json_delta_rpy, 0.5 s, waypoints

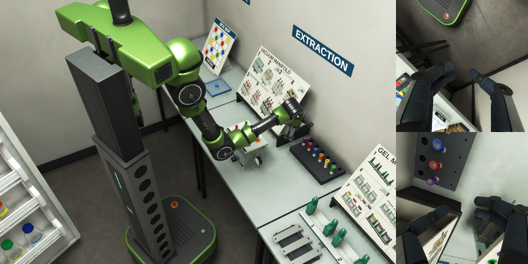R 575 -385 950, 1 1 -100, -99 -15 -1, 42, tips 0 -31 130, 12 28 131, -12 28 131. L 203 482 946, 7 -12 -99, -50 86 -14, 22, tips 0 20 146, 12 -19 146, -12 -18 146. Base. Camera -482 -950 2148, 45 54 -71, 72 -69 -7

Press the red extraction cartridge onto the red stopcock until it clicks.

{"right": {"position": {"x": 72.3, "y": -61.6, "z": -45.6}, "rotation": {"roll": 0.7, "pitch": -6.5, "yaw": -12.3}, "grip": 0.07, "thumb": {"thumb_x": 0.0, "thumb_y": 21.6, "thumb_z": -9.1}, "index": {"index_x": 0.0, "index_y": -17.6, "index_z": -5.6}, "middle": {"middle_x": 0.0, "middle_y": -16.8, "middle_z": -5.6}}, "left": {"position": {"x": 0.1, "y": -0.2, "z": 0.0}, "thumb": {"thumb_x": 0.0, "thumb_y": -0.1, "thumb_z": 0.0}, "index": {"index_x": 0.0, "index_y": -0.1, "index_z": -0.1}, "middle": {"middle_x": 0.0, "middle_y": -0.4, "middle_z": -0.4}}}
